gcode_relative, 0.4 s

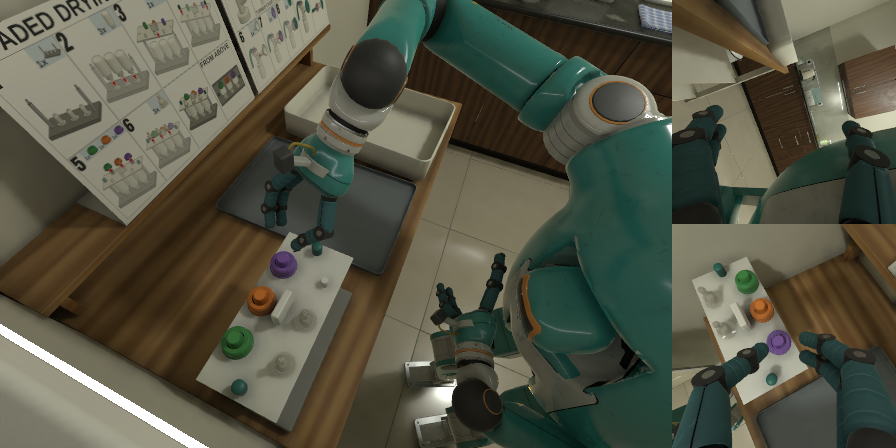R 504 -148 234, 47 31 -83, 59 -81 3, 33, tips 0 -26 145, 12 24 146, -12 25 146. L 159 -140 45, -31 -94 -12, -40 1 92, 126, tips 0 75 145, 12 -74 147, -12 -74 147. Base. Camera 472 116 630, -8 -56 -82, -100 8 4

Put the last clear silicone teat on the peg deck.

T1 G91 G1 X-5.4 Y-90.3 Z-13.8 A-0.3 B0.7 C-9.4 S33.4
